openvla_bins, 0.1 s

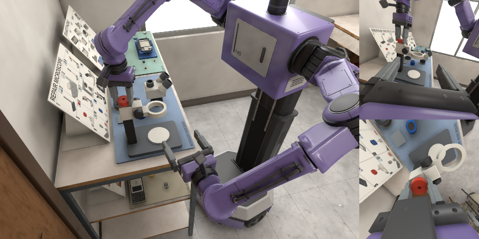R -194 -69 823, 0 72 69, 100 6 -7, 42. L 6 64 709, -42 -63 65, 91 -30 30, 94. Base. Camera 1607, 0 -72 -70

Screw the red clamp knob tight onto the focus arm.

128 128 128 127 129 128 93 128 128 128 128 128 128 255 128 128 128
